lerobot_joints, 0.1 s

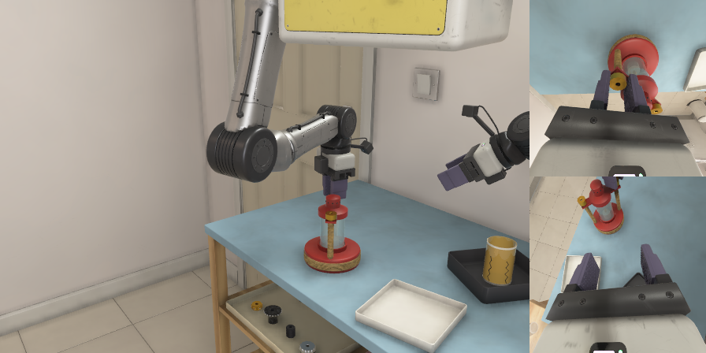R joints 15 34 -60 112 73 -51 122, 278 -5 239, -17 80 -58, 98 22 0, 66. L joints -27 -2 5 121 1 -94 151, 225 253 153, 0 0 -100, -41 -91 0, 25. Torso joints 666. Base. Camera -713 -417 598, 68 65 -33, 69 -73 -3
{"right_j1.pos": 14.8, "right_j2.pos": 33.8, "right_j3.pos": -60.3, "right_j4.pos": 111.6, "right_j5.pos": 72.9, "right_j6.pos": -51.1, "right_j7.pos": 122.2, "right_grip.pos": 71, "left_j1.pos": -26.7, "left_j2.pos": -1.6, "left_j3.pos": 4.5, "left_j4.pos": 120.5, "left_j5.pos": 0.7, "left_j6.pos": -93.7, "left_j7.pos": 151.0, "left_grip.pos": 26, "t1.pos": 666.4, "forward.pos": 0.0, "left.pos": 0.0, "turn_left.pos": 0.0}

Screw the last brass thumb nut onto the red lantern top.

{"right_j1.pos": 14.8, "right_j2.pos": 33.7, "right_j3.pos": -60.4, "right_j4.pos": 111.6, "right_j5.pos": 72.8, "right_j6.pos": -51.1, "right_j7.pos": 122.3, "right_grip.pos": 71, "left_j1.pos": -27.0, "left_j2.pos": 3.4, "left_j3.pos": 1.0, "left_j4.pos": 120.6, "left_j5.pos": 3.6, "left_j6.pos": -93.6, "left_j7.pos": 144.9, "left_grip.pos": 18, "t1.pos": 665.9, "forward.pos": 0.0, "left.pos": 0.0, "turn_left.pos": 0.0}
